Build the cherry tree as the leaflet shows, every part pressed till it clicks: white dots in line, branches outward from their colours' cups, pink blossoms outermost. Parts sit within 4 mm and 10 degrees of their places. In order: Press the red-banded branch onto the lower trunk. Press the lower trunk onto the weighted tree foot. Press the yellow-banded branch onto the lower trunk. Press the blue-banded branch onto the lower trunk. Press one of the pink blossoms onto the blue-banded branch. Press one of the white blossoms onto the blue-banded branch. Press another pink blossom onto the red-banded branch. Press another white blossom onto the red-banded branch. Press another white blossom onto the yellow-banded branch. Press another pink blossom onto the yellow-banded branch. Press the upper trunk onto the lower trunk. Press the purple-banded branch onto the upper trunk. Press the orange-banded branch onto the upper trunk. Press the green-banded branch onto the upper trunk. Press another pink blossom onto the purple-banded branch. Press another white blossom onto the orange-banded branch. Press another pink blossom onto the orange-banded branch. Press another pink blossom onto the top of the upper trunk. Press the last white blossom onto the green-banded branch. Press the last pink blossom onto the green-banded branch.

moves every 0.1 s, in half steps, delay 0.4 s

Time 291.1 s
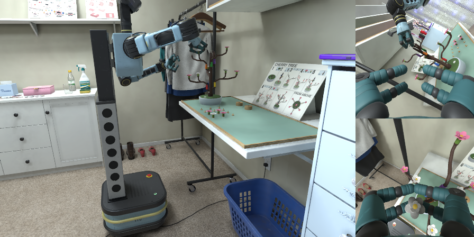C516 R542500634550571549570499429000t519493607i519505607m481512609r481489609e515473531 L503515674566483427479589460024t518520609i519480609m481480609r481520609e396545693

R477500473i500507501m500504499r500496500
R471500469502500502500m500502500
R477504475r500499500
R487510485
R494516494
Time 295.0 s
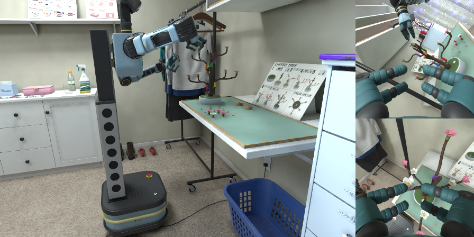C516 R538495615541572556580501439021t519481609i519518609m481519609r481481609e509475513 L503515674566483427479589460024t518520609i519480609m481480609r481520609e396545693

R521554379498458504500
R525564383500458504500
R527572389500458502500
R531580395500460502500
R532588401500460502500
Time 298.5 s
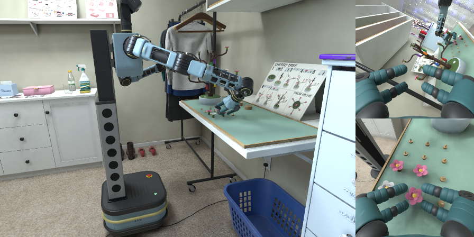C516 R560579540465570562587500549021t519481609i519518609m481519609r481481609e508512515 L503515674566483427479589460024t518520609i519480609m481480609r481520609e396545693

hold
hold
hold
hold
hold
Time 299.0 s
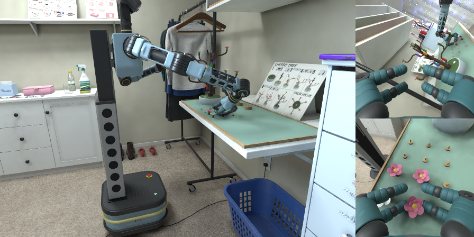C516 R558579543465570562587500549021t519481609i519518609m481519609r481481609e506512511 L503515674566483427479589460024t518520609i519480609m481480609r481520609e396545693

R496498502
hold
R496498502
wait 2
Rt500505500i500495500m500495500r500505500
hold
Ri500495500m500495500
Rt500505500i500495500m500495500r500505500
Rt500505500i500495500m500495500r500504500
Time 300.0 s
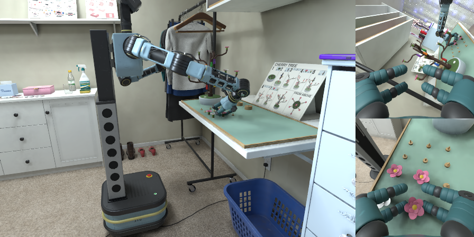C516 R558579543465570562587500549021t519481609i519518609m481518609r481481609e506512511 L503515674566483427479589460024t518520609i519480609m481480609r481520609e396545693

Ri500495500m500495500r500505500
Rt500505500i500495500m500501500r500499500
Rt500505500i500495500m500501499
Ri500495500m500501499
Rt500500499i500499499m500497498r500503498
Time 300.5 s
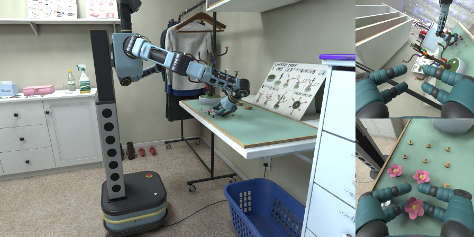C516 R558579543465570562587500549005t519489609i519511609m481512609r481487609e506512511 L503515674566483427479589460024t518520609i519480609m481480609r481520609e396545693

Ri500499498m500496498r500504498
hold
Rt500502499i500497498m500494498r500505498
Rt500504498i500495496m500492496r500508496
R496494500t500505497i500493495m500490494r500509495
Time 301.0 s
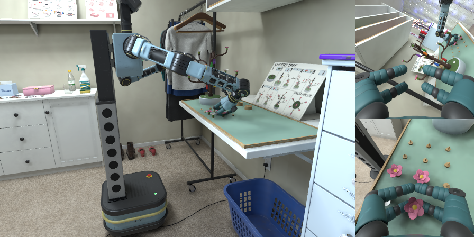C516 R558579543465570562587500549000t519493609i519507609m481512609r481487609e506512511 L503515674566483427479589460024t518520609i519480609m481480609r481520609e396545693

R496474500t500501500i500498499m500495498r500505498e499480486
R496446504i500499500m500497498r500503499
R485420517500496500500r500502499
R470404537500494500500t500499500i500500499
R460398552502490500500m500497498
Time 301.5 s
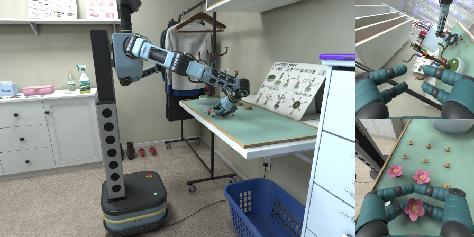C516 R558578543465570562587501549000t519494608i519506608m481510609r481489608e506511510 L503515674566483427479589460024t518520609i519480609m481480609r481520609e396545693

R453398562502490500500t500500499
R451400568502490500500t500502499i500497499m500496498r500504498
R451402570502490500500t500504497i500495496m500493495r500507495
R449402572502490500500t500505497i500493495m500491494r500508494
R449404572502488502500t500501500i500498499m500496498r500504498e500472496
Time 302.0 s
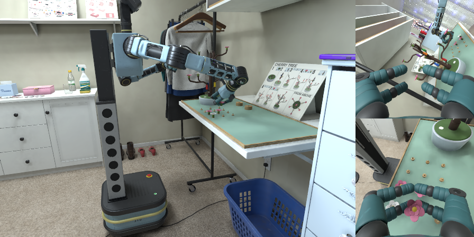C516 R553561549463571560585500553000t519492609i519507608m481510609r481489609e501501499 L503515673566483427479589460024t518520609i519480609m481480609r481520609e396545693

R449406576502488502500i500499500m500498498r500502499
R449406576502488500500t500499500i500501500
R451408578502490500500
R451408578502490500500i500500499m500497498
R452410580502490500500t500501500i500498499m500496498r500504498
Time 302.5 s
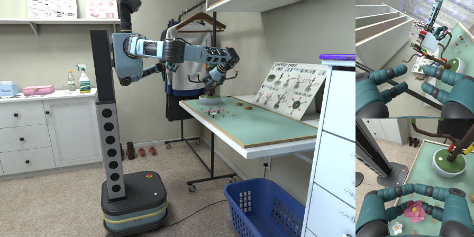C516 R542539566458571557580500559000t519493608i519506608m481510609r481489609e499495496 L503515673566483427479589460024t518520609i519480609m481480609r481520609e396545693

R454410582502490498500t500504498i500494497m500493496r500506496
R456412584502490498500t500505497i500493495m500491494r500508494e534472542 Le502502500
R458414586502490498500t500503498i500495497m500494496r500506496e538468552
R460418590502490500500t500499500i500501500m500498499r500502499e539466560
R464420593500490500500
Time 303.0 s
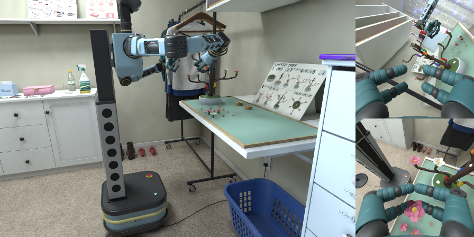C516 R532521581455571554576499565000t519493608i519507608m481510609r481489609e503491500 L503515674566483427479589460024t518520609i519480609m481480609r481520609e396545693

R468422597500490500500
R472426599502490498500
R475434605502490498500t500502499i500497498m500495497r500505497
R477442609502490500500t500504497i500494495m500492494r500508494e527462605
R483458615500492502500t500505497i500493495
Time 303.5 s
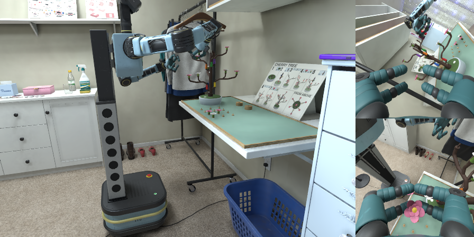C516 R524503601452572550571499571000t519492608i519507608m481510609r481489609e511484513 L503515674566483427479589460024t518520609i519480609m481480609r481520609e396546693

R489478618500492502500t500501500i500499500m500497498r500503498
R499506610500492502500t500499501i500501501m500498499r500501500
R506528596500494504500
R509542566r500502499
R508544536502498502500
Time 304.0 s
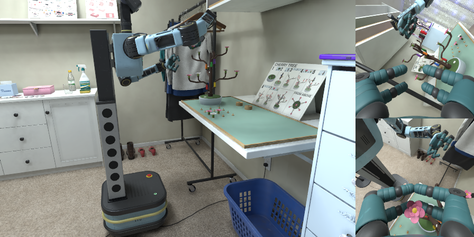C516 R520491624448572546565499576000t519494607i519505607m481509608r481490608e517476537 L503515674566483427479589460024t518520609i519480609m481480609r481520609e396545693

R503532512t500502499i500497498m500495497r500505497
Rt500504497i500494496m500492495r500508495
R500504498t500505497i500493496
Rt500502499i500498499m500498498r500502498
Rt500500501i500499500m500501501r500499501
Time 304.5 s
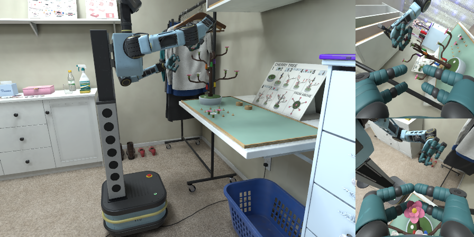C516 R521497641444571543561501579000t519492608i519507608m481510609r481489609e517479552 L503515674566483427479589460024t518520609i519480609m481480609r481520609e396545693

Ri500499500
Ri500499500
Rt500501499i500499499
Rr500501500
hold
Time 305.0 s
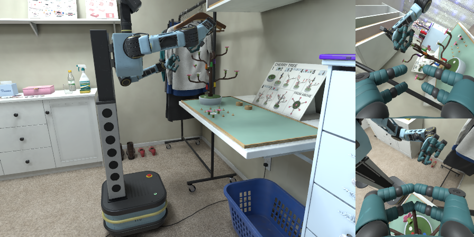C516 R521498641444571543561501579000t519493609i519506608m481506607r481492607e517480552 L503515674566483427479589460024t518520609i519480609m481480609r481520609e396545693

hold
hold
hold
hold
hold
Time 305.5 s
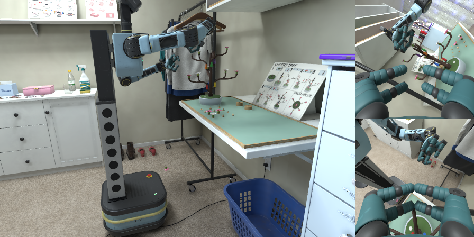C516 R521498641444571543562501579000t519493609i519506608m481507608r481492608e517480552 L503515674566483427479589460024t518520609i519480609m481480609r481520609e396545693

hold
hold
hold
hold
hold
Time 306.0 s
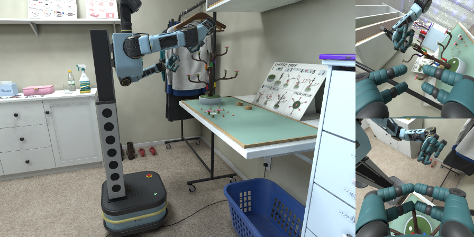C516 R521498641444571543562501579000t519493609i519506608m481507608r481492608e517480552 L503515674566483427479589460024t518520609i519480609m481480609r481520609e396545693

hold
hold
hold
hold
hold
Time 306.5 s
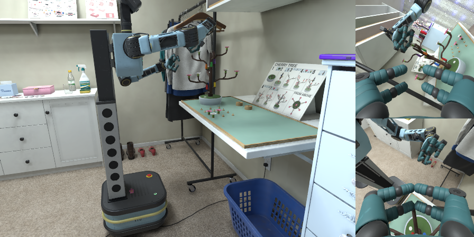C516 R521498641444571543562501579000t519493609i519506608m481507608r481492608e517480552 L503515674566483427479589460024t518520609i519480609m481480609r481520609e396545693

hold
hold
hold
hold
hold
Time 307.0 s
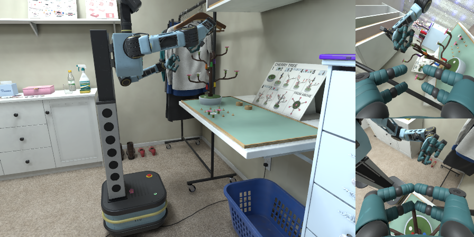C516 R521498641444571543562501579000t519493609i519506608m481507608r481492608e517480552 L503515674566483427479589460024t518520609i519480609m481480609r481520609e396545693

R496476496 L505502482504496508500t500505500i500495500m500495500r500505500
R495452488500504500500t500497500i500503500m500503500r500497500e496472496 L512508462507494516500i500495500
R488434461500512498500t500491500i500509501m500508501r500492501 L523512439513494529500t500504500i500496500
R481432429500524498500t500488500i500512501m500511501r500490501 L531514423516494537500
R478436403500532500500 L536516413518494541500
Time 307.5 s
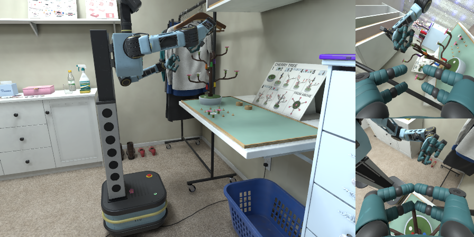C516 R521496641444571543562501579000t519493609i519506608m481507608r481492608e517479552 L504516673567485427477589461028t518522609i519478609m481478609r481522609e396545693

R479442389500536502500t500496500 L536518409518494541500e544410600
R477448385500538502500r500497500 L528520417518494537500
R477454385500538502500e458490368 L521524429516494535500
R475458383500538502500r500499500 L513526434516494535500
R475458383500538502500 L511530434516492537500
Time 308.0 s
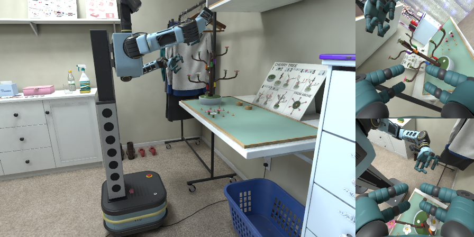C516 R518484628453571552574500567020t519481609i519518609m481517609r481483609e516474534 L511520658570509429457585468033t518525609i519476609m481475609r481525609e399534707

R473460381500540500500 L509534430516492539500
R473462381498540500500 L507540428518490541500
R473464381498540500500 L501546426518490541500
R473466385498540502500 L495550426518490541500
R475468391500538502500 L487556427518492541500
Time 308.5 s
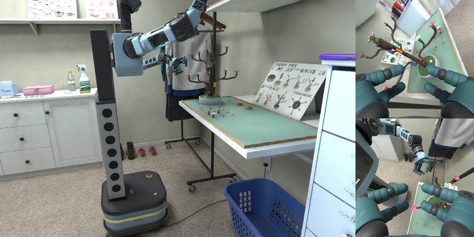C516 R514475603471571564591500542021t519482609i519519609m481518609r481481609e505473506 L515527643567536435437573475033t518525609i519476609m481475609r481525609e414525716

R474472401500536500500 L481562429518492543500
R479478421500528500500 L475570431518490543500
R483484441498522500500 L469576433518488543500
R489490466 L463584434518488541500
L457590436516488541500
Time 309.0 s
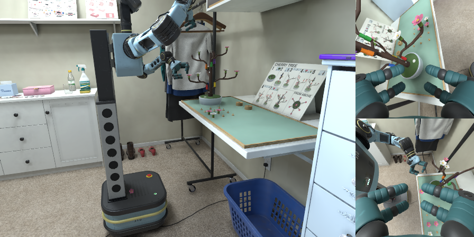C516 R509467577493570571599499510021t519482609i519519609m481518609r481481609e488478488 L513541625554565447417551479033t518525609i519476609m481475609r481525609e433535706

L453596438516488539500
L449598440516488539500
R496498502500500500500 L446600444516486537500
L446602448516486535500
L446604450515486533500
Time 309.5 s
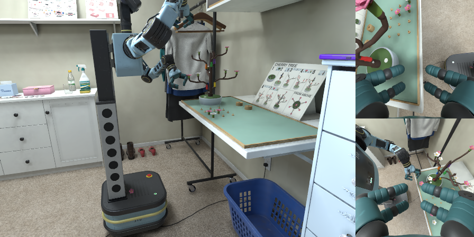C516 R508465571498571571600500503021t519482609i519519609m481518609r481481609e483480484 L506558613537583459408529476033t518525609i519476609m481475609r481525609e444542692

L448606452515486531500
L448606454513486529500
L450608458513486529500
L452610460513486527500
L452612460513486527500
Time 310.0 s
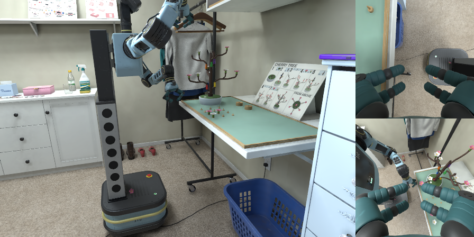C516 R508465571498571571600500503021t519482609i519519609m481518609r481481609e483480485 L495581601517595473406508468033t518525609i519476609m481475609r481525609e445549678

L454612462513484525500e493512438
L452610464513482525500e493508438
L445600470511476521500
L437584475507468516500
L429558485504462510500
